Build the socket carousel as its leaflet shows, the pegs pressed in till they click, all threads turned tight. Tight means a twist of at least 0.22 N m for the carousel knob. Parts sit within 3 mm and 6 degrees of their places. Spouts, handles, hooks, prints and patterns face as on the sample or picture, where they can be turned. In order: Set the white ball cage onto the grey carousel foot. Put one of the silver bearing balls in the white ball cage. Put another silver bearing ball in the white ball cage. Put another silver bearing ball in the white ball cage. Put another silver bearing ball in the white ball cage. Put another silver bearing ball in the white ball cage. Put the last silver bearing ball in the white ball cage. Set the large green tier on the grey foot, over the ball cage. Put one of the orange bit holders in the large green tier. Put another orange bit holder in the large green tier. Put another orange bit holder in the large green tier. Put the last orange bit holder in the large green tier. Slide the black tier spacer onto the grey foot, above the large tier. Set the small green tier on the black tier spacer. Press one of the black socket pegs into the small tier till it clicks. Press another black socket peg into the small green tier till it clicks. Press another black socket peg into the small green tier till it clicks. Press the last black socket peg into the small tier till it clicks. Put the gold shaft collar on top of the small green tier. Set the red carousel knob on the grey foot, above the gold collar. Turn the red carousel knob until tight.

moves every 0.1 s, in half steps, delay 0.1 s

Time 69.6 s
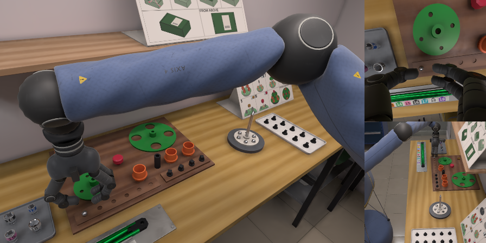C534 R440631346501600500593499537028t500474658i515524660m485524660e550528348

hold
hold
hold
hold
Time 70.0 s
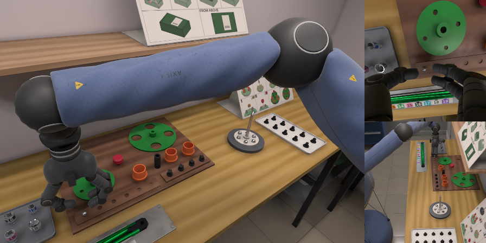C534 R439631346500600500593500537028t500474658i515524660m485524660e550528348

R500520498t500506500i500495500m500495500
R498540498
R498542500500498500500i500495500m500495500
R500524500t500503500i500495500m500495500
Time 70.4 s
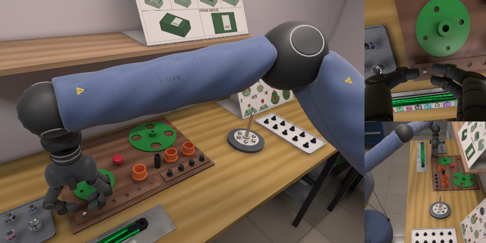C534 R439637346500600500593500537019t500479658i515520660m485520660e549532350

R502512498i500495500m500495500
R502504498t500502500i500495500m500495500
Rt500503500i500495500m500495500
Rt500504500i500495500m500499500
